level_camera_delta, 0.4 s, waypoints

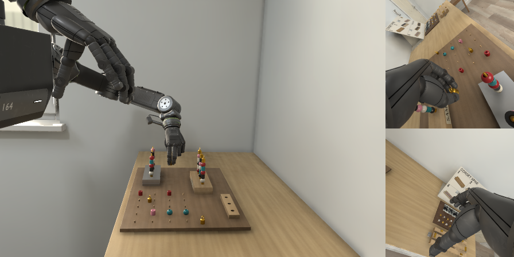R -137 38 417, 0 100 0, 100 0 -9, 81, tips 13 -10 103, 18 89 104, 3 90 105, -11 90 102, -24 88 86. L -66 318 1005, 1 100 1, -26 -1 97, 6, tips 13 -29 104, 20 -48 105, 5 -47 105, -8 -34 51, -18 -33 46. Base. Camera 416, 1 20 98, 100 -3 0

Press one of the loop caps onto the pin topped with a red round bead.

R500500500t500500500i500500500 L436449507499500501494t500496498i500501500m500503500r500500500l500500500 B500500500
